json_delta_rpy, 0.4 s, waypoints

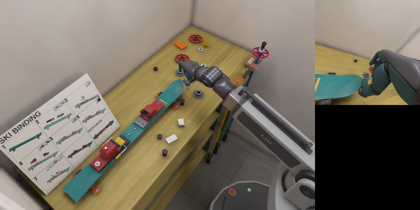R 643 -326 151, 33 -17 -93, 61 -71 35, 25, tips 16 17 107, 16 79 105, 7 36 86, -8 32 79, -18 32 71. Base. Camera 456 515 1019, 21 -58 -79, -94 -35 0

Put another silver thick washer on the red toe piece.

{"arm": {"position": {"x": -22.6, "y": -66.5, "z": -89.1}, "rotation": {"roll": 7.9, "pitch": 14.6, "yaw": -8.7}, "thumb": {"thumb_x": 0.0, "thumb_y": 0.1, "thumb_z": 0.0}, "index": {"index_x": -0.2, "index_y": 0.3, "index_z": 0.0}, "middle": {"middle_x": 0.0, "middle_y": -0.1, "middle_z": -0.7}, "ring": {"ring_x": 0.0, "ring_y": -0.2, "ring_z": -0.5}, "little": {"little_x": 0.4, "little_y": 0.5, "little_z": 0.4}}, "base": {"forward": -0.1, "left": -0.1, "turn_left": 0.0}}
